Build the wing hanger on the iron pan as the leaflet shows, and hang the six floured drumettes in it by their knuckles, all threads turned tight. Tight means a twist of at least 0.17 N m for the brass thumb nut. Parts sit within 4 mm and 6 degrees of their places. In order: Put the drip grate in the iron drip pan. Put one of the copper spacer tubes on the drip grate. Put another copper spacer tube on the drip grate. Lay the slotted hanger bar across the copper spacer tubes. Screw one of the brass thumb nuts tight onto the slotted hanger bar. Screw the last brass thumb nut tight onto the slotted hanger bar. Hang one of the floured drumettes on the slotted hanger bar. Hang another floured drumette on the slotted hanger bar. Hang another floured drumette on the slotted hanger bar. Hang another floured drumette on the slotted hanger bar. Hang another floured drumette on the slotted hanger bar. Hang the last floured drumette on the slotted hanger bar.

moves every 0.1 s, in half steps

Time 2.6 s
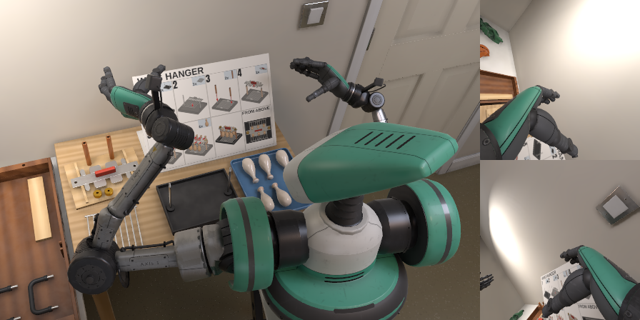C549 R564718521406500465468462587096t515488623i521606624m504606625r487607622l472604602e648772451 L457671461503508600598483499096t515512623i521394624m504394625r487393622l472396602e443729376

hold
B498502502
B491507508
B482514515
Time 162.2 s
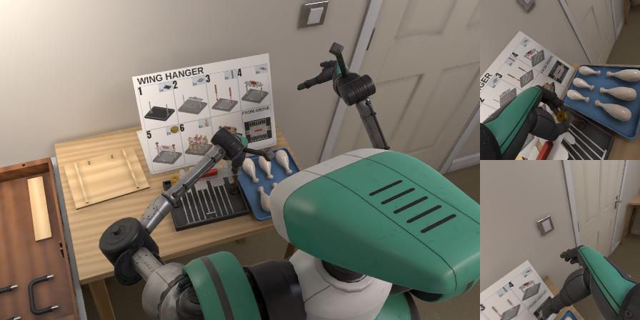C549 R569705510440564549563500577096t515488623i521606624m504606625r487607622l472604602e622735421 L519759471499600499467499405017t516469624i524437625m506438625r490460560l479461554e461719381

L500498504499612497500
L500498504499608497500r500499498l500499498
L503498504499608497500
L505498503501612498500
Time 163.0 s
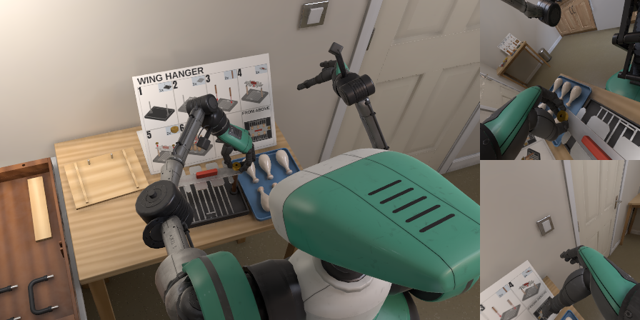C549 R569705510441564549563500577096t515488623i521606624m504606625r487607622l472604602e622735422 L519759472499600501401499516016t515469624i524436625m506439624r490459557l478459551e478707397

hold
L505498498498510499500
hold
Lt500488497i499504499m500503499r500499499
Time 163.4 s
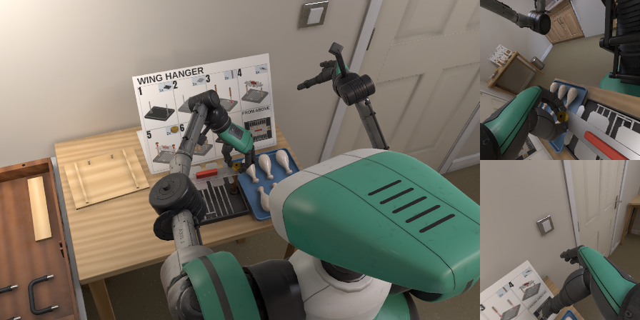C549 R569705510441564549563500577096t515488623i521606624m504606625r487607622l472604602e622735421 L519759471499600500403499524016t514469624i524437625m507439625r490458556l478459551e485704400

Lt500489497m500502499
L505498498500500500500t500493498i499502499
L505498498500496500500t500498500i500501500m500501500r500501500
L504498500501484498500t500501500i500499500m500499500
L502498501501454498500i500498500m500498500
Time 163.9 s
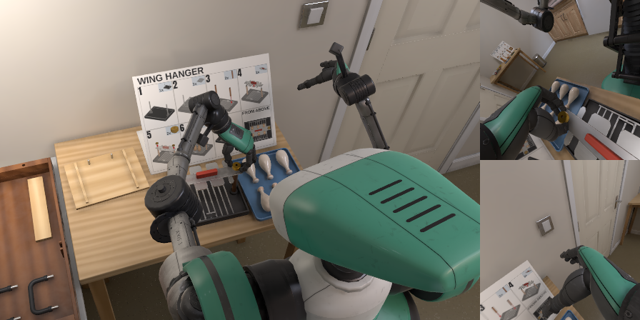C549 R569705510440564549563500577096t515488623i521606624m504606625r487607622l472604602e622735421 L519759472499600501401499516019t513472625i524437625m507438625r490458556l478459551e483705399

L500500500500426500500t500501499i500497500m500497500e408536451
L498500499500406500500t500501499i500497500m500497500
L497498496501396498500t501503500i500497500m500496500
L499498497501390498500t501502500
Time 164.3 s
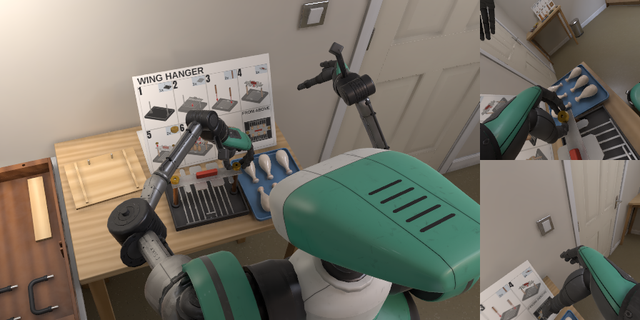C549 R569705510440564549563500577096t515488623i521606624m504606625r487607622l472604602e622735421 L519759471499600500412499453025t513474624i524433625m507434625r490458556l478459551e465711388

L501498498501392498500r500501502l500501501
L503498499501394498500t501500500r500501506l500501503e472514471
L501500498501394498500m500499500r500501505l501503504
L501500498501390498500l501501505
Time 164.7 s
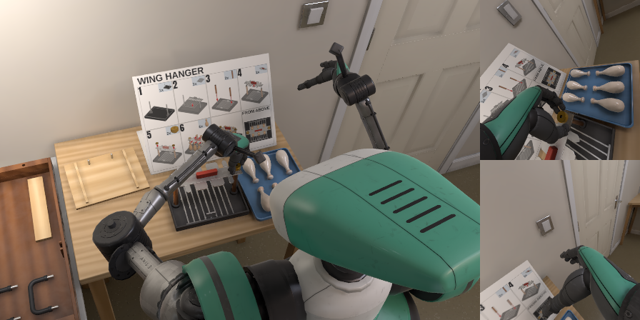C549 R569705510440564549563500577096t515488623i521606624m504606625r487607622l472604602e622735421 L519759471499600499466499406027t514475624i524432625m507433625r490460561l479461555e458714382

L500498500501386498500r500500502
L500500500500382500500r500500502l500500503
L500498500500380500500r500500502
L501500498499378502500t501497500i500502500m500502500r500500503l500500502e589508546
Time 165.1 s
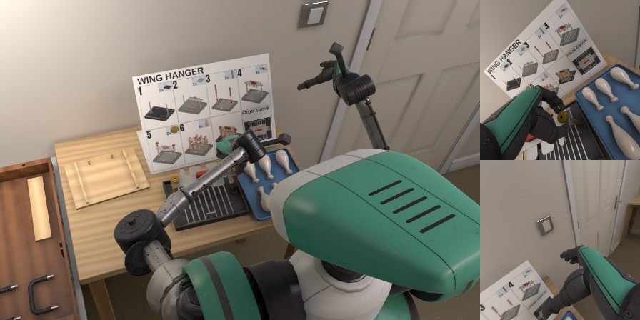C549 R569705510441564549563500577096t515488623i521606624m504606625r487607622l472604602e622735422 L519759471501600500544500410027t514475624i524432625m507432625r490460564l479461558e467718386

L502500496499378502500t501495500i500504500m500504500r500500503
L502500496499386502500i500504500m500504500
L503500495497426501500t501500500i500504500m500504500
L500500496496478503500t500497499i500500499m499500500
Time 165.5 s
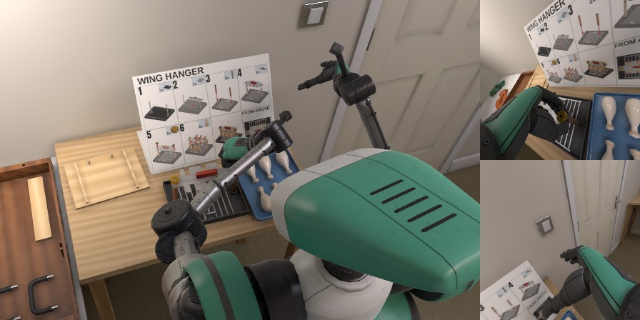C549 R569705510440564549563500577096t515488623i521606624m504606625r487607622l472604602e622735421 L519759471501600501589500454021t515472624i524436625m507436625r490460566l479461559e485719394

L496500498496542503500t501492498i499503499m499502499r500500498l500500498e460496490
L497500501499588502500t501488497i499505499m500504498r500500497l501500497
L496498500500614500500t500491497i499504499
L496500500500620500500t499490497r500500497l501499497e402490454
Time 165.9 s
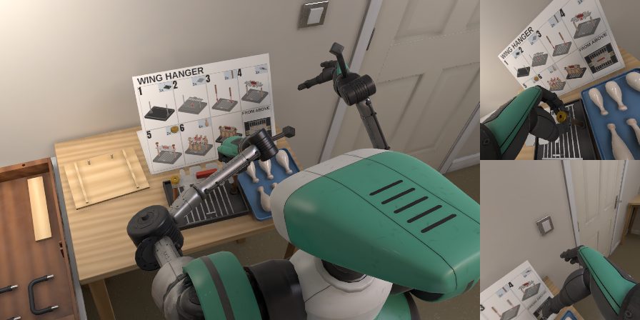C549 R569705510440564549563500577096t515488623i521606624m504606625r487607622l472604602e622735421 L519759471500600500547500412017t517469624i523437625m507437624r490460563l479461556e473719389

L497500501500622500500t498489497i500503499m500504499r500500497
L496498503500620500500t498489497l500500498
L498498504500616500500t498488496i500505499m499505498r500500497l500500498
L498500504500610500500l500500498e468468492
